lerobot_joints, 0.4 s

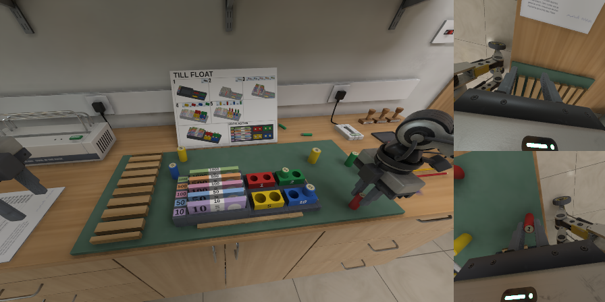R joints 98 91 -105 121 -94 84 -59, 325 -394 64, 0 0 -100, -100 1 0, 20. L joints 128 79 -122 117 98 -92 -55, 358 360 146, 0 0 -100, 100 -1 0, 48. Torso joints 431. Base. Camera 124 -11 434, 76 -10 -65, -13 -99 0
{"right_j1.pos": 98.0, "right_j2.pos": 90.8, "right_j3.pos": -104.5, "right_j4.pos": 120.6, "right_j5.pos": -93.6, "right_j6.pos": 84.3, "right_j7.pos": -59.1, "right_grip.pos": 18, "left_j1.pos": 128.3, "left_j2.pos": 79.4, "left_j3.pos": -122.1, "left_j4.pos": 116.8, "left_j5.pos": 98.5, "left_j6.pos": -92.0, "left_j7.pos": -54.8, "left_grip.pos": 44, "t1.pos": 431.3, "forward.pos": 0.0, "left.pos": 0.0, "turn_left.pos": 0.0}

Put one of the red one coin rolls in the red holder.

{"right_j1.pos": 99.8, "right_j2.pos": 90.7, "right_j3.pos": -101.8, "right_j4.pos": 121.1, "right_j5.pos": -91.3, "right_j6.pos": 88.2, "right_j7.pos": -58.7, "right_grip.pos": 0, "left_j1.pos": 128.3, "left_j2.pos": 79.5, "left_j3.pos": -122.1, "left_j4.pos": 116.8, "left_j5.pos": 98.4, "left_j6.pos": -92.0, "left_j7.pos": -54.9, "left_grip.pos": 44, "t1.pos": 431.3, "forward.pos": -0.1, "left.pos": 0.0, "turn_left.pos": 0.0}
